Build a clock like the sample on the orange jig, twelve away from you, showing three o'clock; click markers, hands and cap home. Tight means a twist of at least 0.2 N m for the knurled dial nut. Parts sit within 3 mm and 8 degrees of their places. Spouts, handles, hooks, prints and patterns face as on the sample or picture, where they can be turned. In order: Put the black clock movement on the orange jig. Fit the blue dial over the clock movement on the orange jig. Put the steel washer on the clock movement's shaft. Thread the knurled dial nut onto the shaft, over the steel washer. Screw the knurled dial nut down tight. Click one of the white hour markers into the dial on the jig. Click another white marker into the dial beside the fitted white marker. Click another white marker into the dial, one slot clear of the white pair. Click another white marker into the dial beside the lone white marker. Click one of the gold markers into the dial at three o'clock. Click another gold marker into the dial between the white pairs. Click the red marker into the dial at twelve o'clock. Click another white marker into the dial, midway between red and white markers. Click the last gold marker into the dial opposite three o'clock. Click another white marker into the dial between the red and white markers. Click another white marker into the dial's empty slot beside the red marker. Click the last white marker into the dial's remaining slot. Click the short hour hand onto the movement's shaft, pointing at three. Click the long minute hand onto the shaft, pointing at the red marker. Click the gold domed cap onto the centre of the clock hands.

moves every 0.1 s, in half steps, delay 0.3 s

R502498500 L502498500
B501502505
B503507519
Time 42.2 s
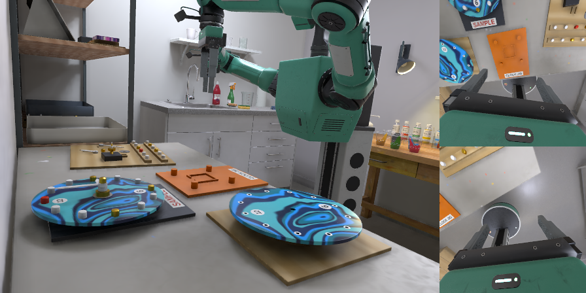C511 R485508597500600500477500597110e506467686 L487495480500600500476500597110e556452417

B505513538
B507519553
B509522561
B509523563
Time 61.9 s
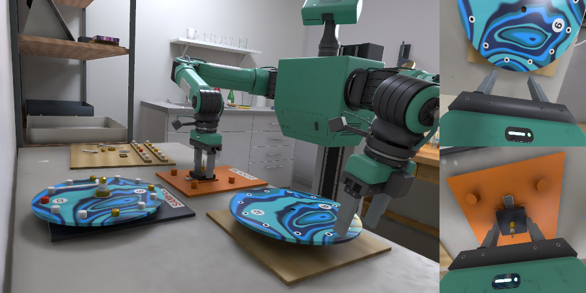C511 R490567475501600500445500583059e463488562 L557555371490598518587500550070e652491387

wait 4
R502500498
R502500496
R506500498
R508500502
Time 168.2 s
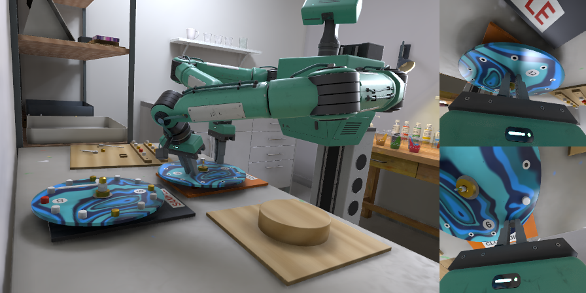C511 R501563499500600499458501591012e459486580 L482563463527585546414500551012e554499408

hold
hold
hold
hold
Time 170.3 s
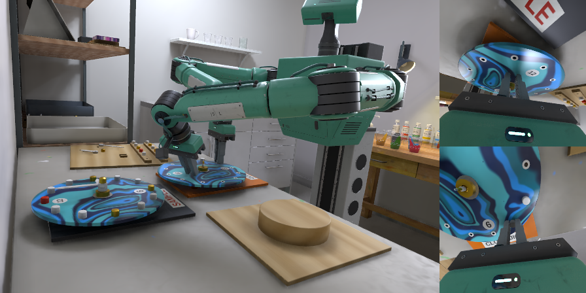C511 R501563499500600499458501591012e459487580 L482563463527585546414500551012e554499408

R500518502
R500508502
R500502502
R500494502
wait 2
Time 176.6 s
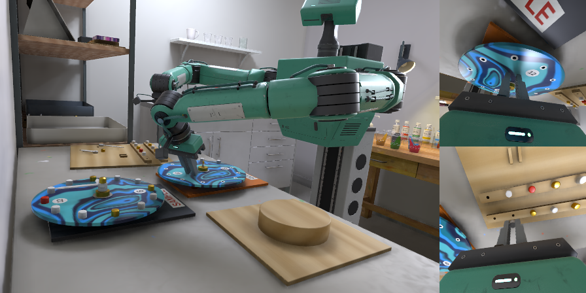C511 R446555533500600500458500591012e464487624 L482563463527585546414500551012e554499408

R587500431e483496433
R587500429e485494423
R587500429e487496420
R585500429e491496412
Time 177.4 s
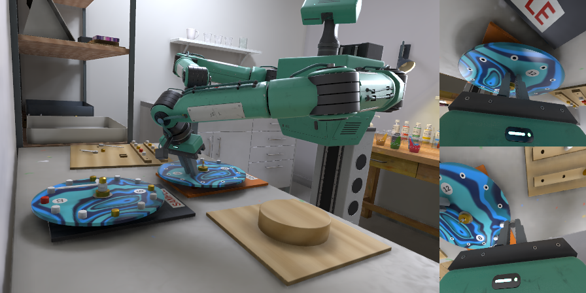C511 R479550506500600500458500591012e460480598 L482563463527585546414500551012e554499408

R585500429
R585502431
R582506435
R570512443
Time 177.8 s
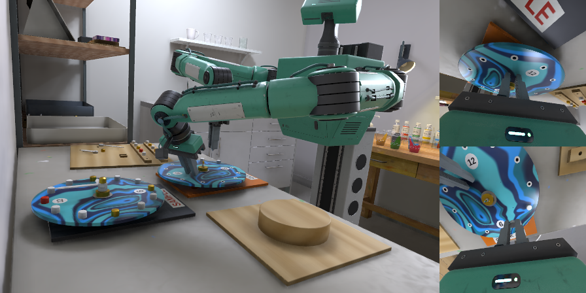C511 R497549491500600500458500591012e460479578 L482563463527585546414500551012e554499408

R551528460
R529542477
R512540492
R502526498
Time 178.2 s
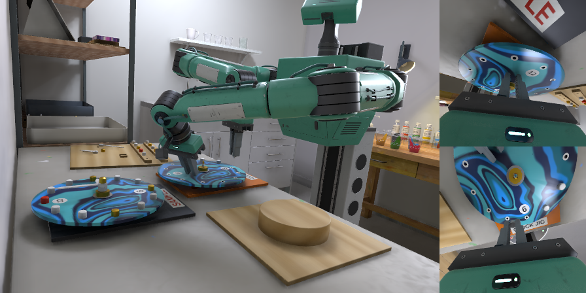C511 R514552478500600500458500591012e465480558 L482563463527585546414500551012e554499408

R498512502
hold
R500500502
hold
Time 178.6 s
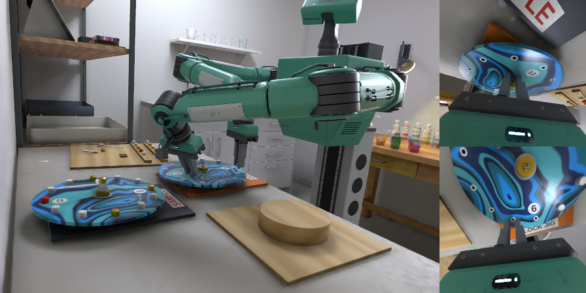C511 R516559476500600500458500591012e467485553 L482563463527584546414500551012e554499408

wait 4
R500504502
R502510502
R502514502
R500514500
R500512500
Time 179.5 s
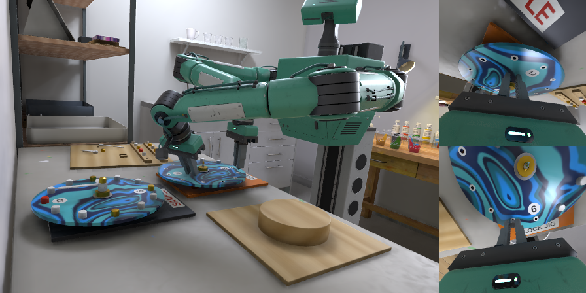C511 R516559476500600500458500591012e466485553 L482563463527585546414500551012e554499408

R500510500
R500506502
R500504502
hold
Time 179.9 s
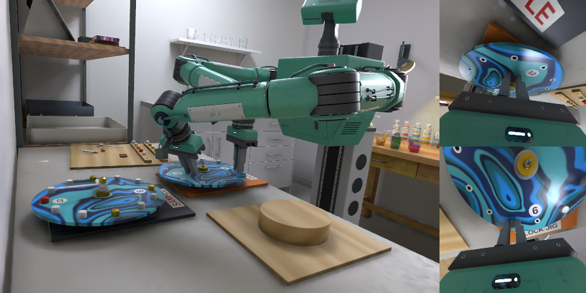C511 R516562476500600500458500591012e467487552 L482563463527584546414500551012e554499408

hold
R500510502
R500516502
R500522502e500508498
R500526500
hold
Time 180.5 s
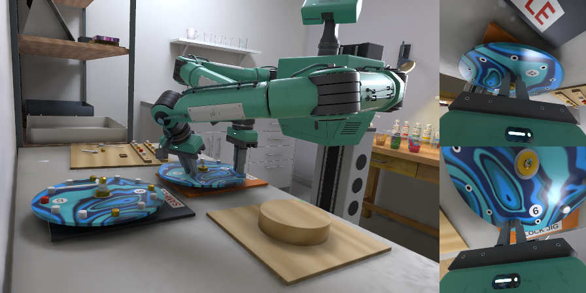C511 R516563476500600500458500591012e466487552 L482563463527585546414500551012e554499408

hold
R500518502
R500508502
R500500502
R500494500
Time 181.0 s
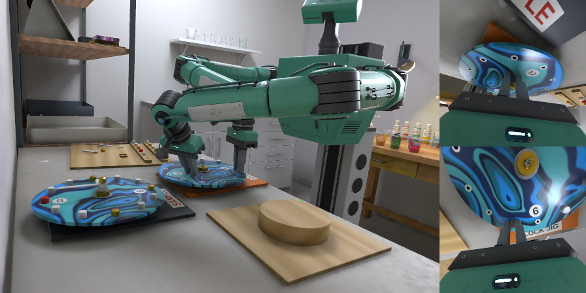C511 R516563476500600500458500591012e467487552 L482563463527585546414500551012e554499408

R500492500
hold
hold
hold
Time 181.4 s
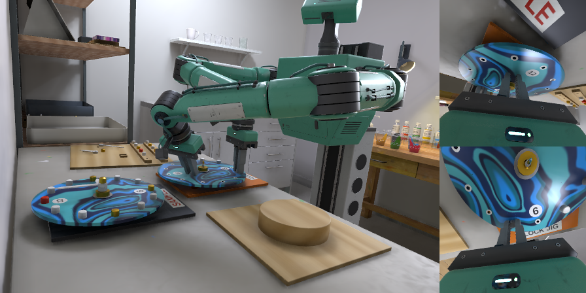C511 R516563476500600500458500591012e467487552 L482563463527584546414500551012e554499408

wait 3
R500500502
R500502502500500500513
R500502502
hold
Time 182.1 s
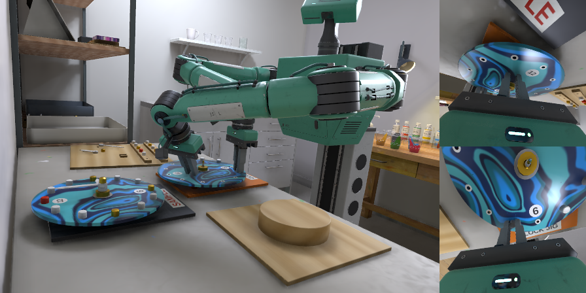C511 R516562476500600500458500591012e467486552 L482563463527585546414500551012e554499408

hold
R500498500
R500488500
R500470502500500500505
R490448508
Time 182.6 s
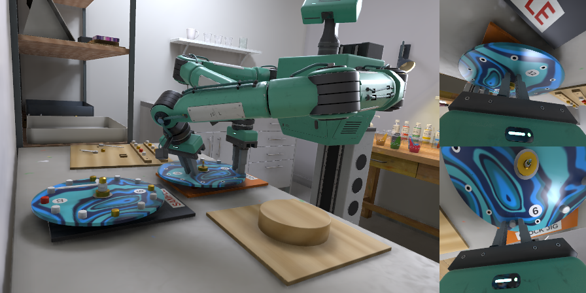C511 R516563476500600500458500591025e467487552 L482563463527585546414500551012e554499408

R475434517
R445448536
R422472551
R404490562
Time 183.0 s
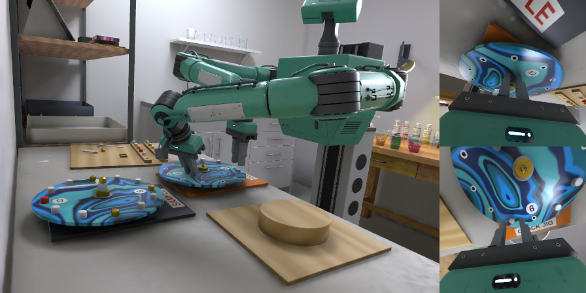C511 R515557477500600500458500591030e466484554 L482563463527584546414500551012e554499408

R402496562e482498593
R402500562e486498595
R402498562
R402498562
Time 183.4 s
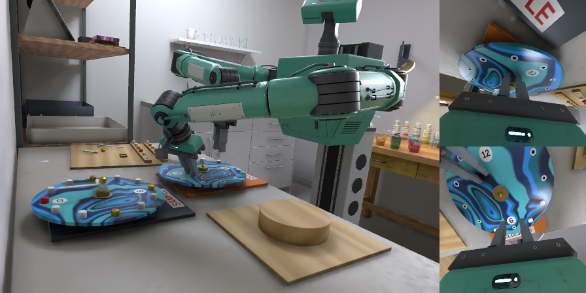C511 R498549488500600500458500591030e462480569 L482563463527585546414500551012e554499408

R400500562
R402500562
R402500562
R402500562e506502564
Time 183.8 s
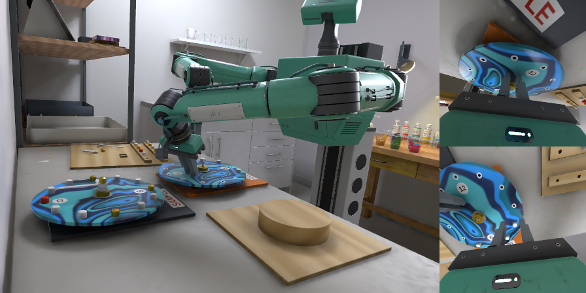C511 R477549500500600500458500591030e459480589 L482563463527585546414500551012e554499408

R402500560
R402498560
R402500560
R412510553498500502500
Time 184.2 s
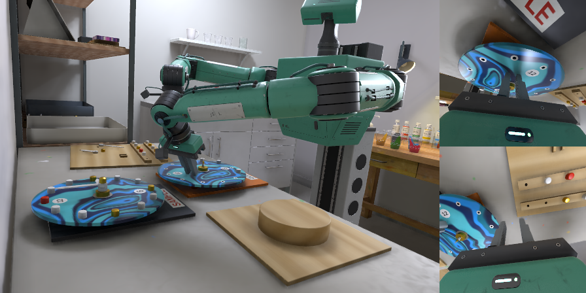C511 R456550513501600500458500591030e460482604 L482563463527585546414500551012e554499408

R430524543
R453544528
R477554515e498522498
R492546504e498512492
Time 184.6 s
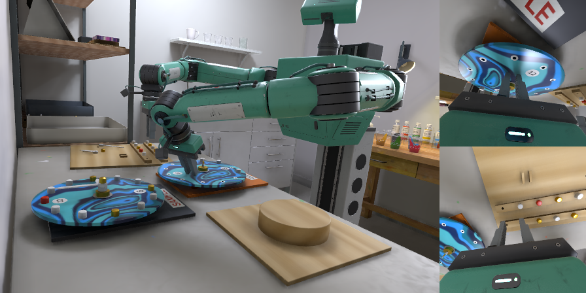C511 R439550524500600500458500591030e462484614 L482563463527585546414500551012e554499408

R500530500e498508492
R502512498
hold
R502500500
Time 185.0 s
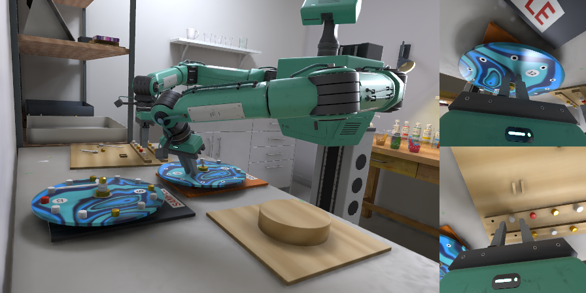C511 R432561528500600500458500591030e462488615 L482563463527585546414500551012e554499408

hold
hold
hold
R502498498
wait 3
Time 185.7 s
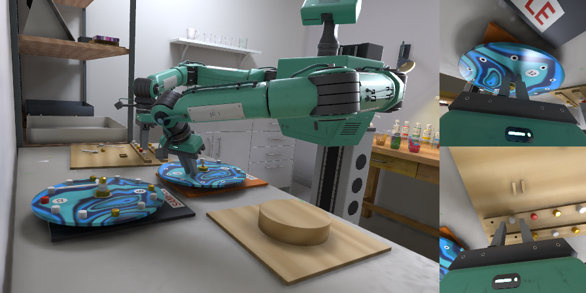C511 R432562528500600500458500591030e462488615 L482563463527585546414500551012e554499408

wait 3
R502510500
R502522500
R502526500
R502522500
R502514500
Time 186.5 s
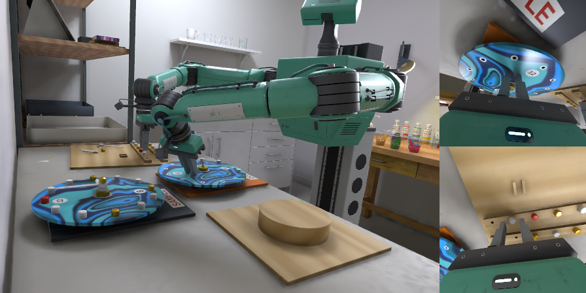C511 R432563528500600500458500591030e462489615 L482563463527585546414500551012e554499408

hold
hold
R500498500500500500470
hold
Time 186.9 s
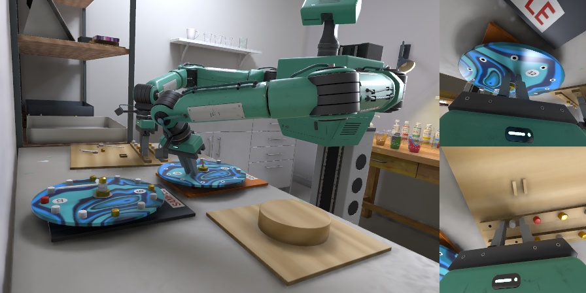C511 R432568528500600500458500591030e461491614 L482563463527585546414500551012e554499408

hold
R502498498
R502496498
R502486500
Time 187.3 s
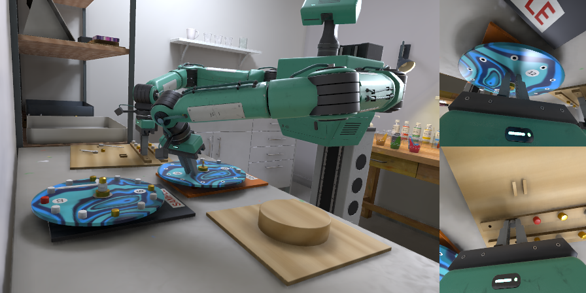C511 R432567528500600500458500591013e461491614 L482563463527585546414500551012e554499408

R502470500
R504442498
R512424494
R535428481
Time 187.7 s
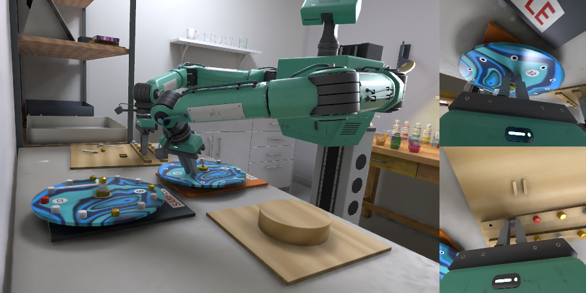C511 R432566528500600500458500591012e461490614 L482563463527585546414500551012e554499408

R563446468
R586470455e495480472
R598490450502500498500e492486460
R602500446e490494450
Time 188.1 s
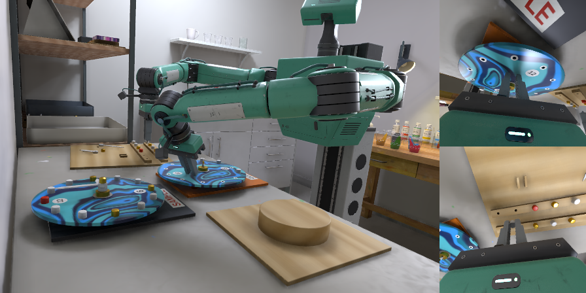C511 R437552525500600499458500591012e462485615 L482563463527585546414500551012e554499408

R604500446e492494446
R604498446
R604500446
R600500446
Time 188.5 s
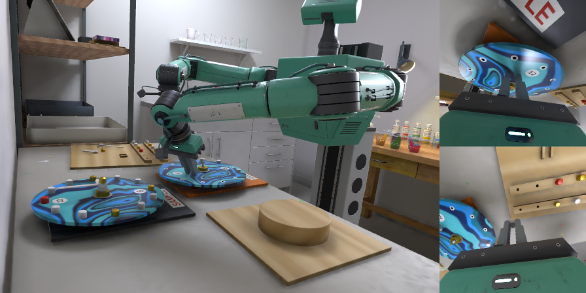C511 R457550515500600500458500591012e461482608 L482563463527585546414500551012e554499408

R600500444
R598500438
R591500430500500500500e504494404
R583500423e512496391
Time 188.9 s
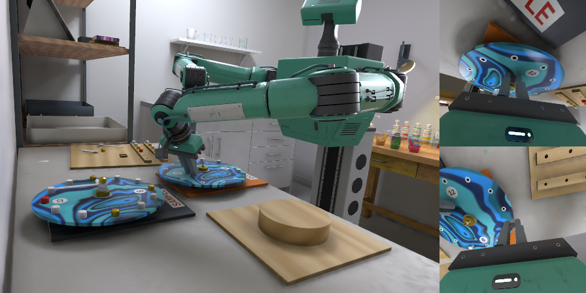C511 R478550504500600500458500591012e459481596 L482563463527585546414500551012e554499408

R577498415e518500389
R567500409e524504391
R558500406e530502395
R552504406
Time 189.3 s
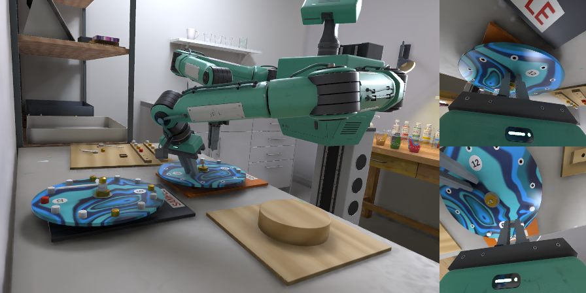C511 R497550489500600500458499591012e461479576 L482563463527585546414500551012e554499408

R547512414
R534528439
R519542465
R506540488
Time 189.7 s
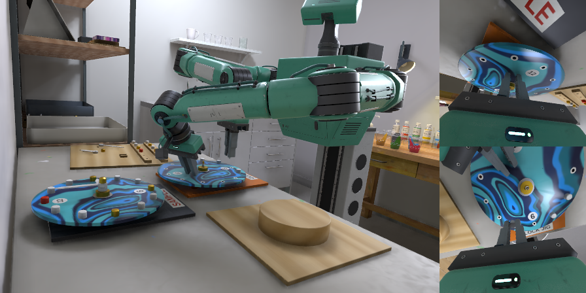C511 R509550469500600501458500591012e467480553 L482563463527585546414500551012e554499408

R502528496
R500514500
hold
hold
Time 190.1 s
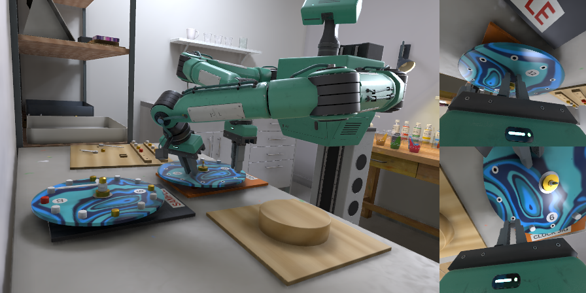C511 R513557462500600500458500591012e471485543 L482563463527584546414500551012e554499408

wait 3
R500498504
hold
hold
R498500502
hold
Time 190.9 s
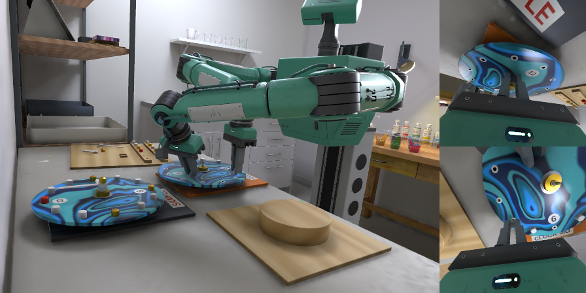C511 R513559462500600500458500591012e471486543 L482563463527584546414500551012e554499408

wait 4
R502504502
R502510502
R502514502
R500514500
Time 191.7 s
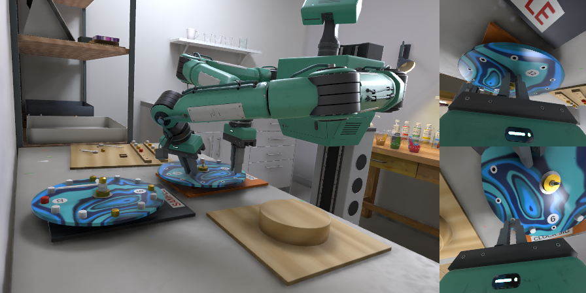C511 R513559462500600500458500591012e471486543 L482563463527585546414500551012e554499408

R500514500
R500512500
hold
hold
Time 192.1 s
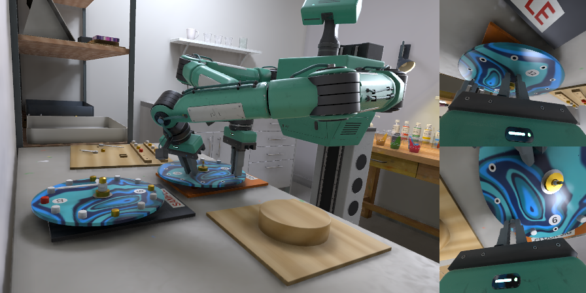C511 R513562462500600500458500591012e471487543 L482563463527585546414500551012e554499408

R500510502
R500516502
R500522502
R500526502
R500526502
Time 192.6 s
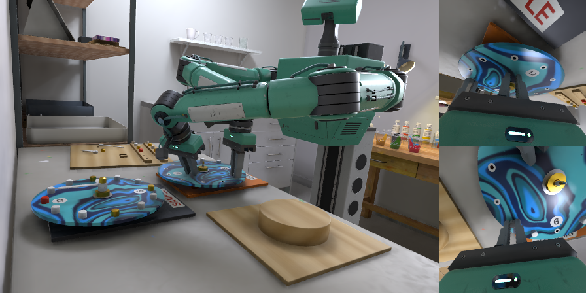C511 R513563462500600500458500591012e471488543 L482563463527585546414500551012e554499408

hold
R500518502
R500508502
R500500502
R500494502
